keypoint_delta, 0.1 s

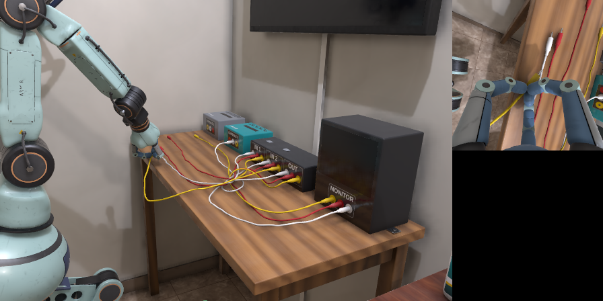R -243 414 1193, 13 83 54, 94 -27 20, 2, tips 0 -10 132, 7 4 129, -6 6 132. Base. Camera 436, 0 31 95, 100 -1 0

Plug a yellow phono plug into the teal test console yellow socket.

R508462497507496504500499500t500506496i494497497m508492493 B500500500
